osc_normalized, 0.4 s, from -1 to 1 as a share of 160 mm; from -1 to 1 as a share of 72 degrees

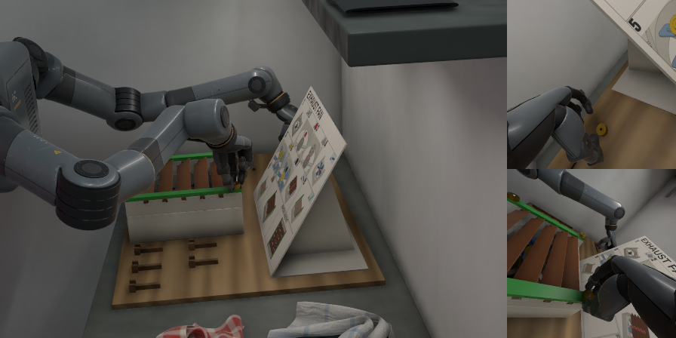R 537 15 137, 7 10 -99, 43 90 12, 16, tips 16 30 123, 25 63 124, 6 62 123, -13 41 61. L 724 326 66, -1 0 -100, -93 37 1, 23, tips 17 -19 108, 26 -73 109, 6 -44 75, -13 -40 67. Base. Camera 496 -1497 741, 5 93 -36, 100 -8 -5

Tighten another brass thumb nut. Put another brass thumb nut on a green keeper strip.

[-0.004, 0.003, 0.005, 0.000, 0.001, -0.019, 1.00, 0.005, 0.028, -0.018, -0.001, -0.007, -0.007, 0.000, 0.000, 0.000, -0.001, 0.000, -0.011, 0.026, 0.011, -0.152, -0.005, -0.003, -0.001, 0.52, 0.000, 0.000, 0.000, 0.000, 0.000, 0.000, 0.000, 0.000, 0.000, 0.000, 0.000, 0.000, 0.000, 0.000, 0.000]
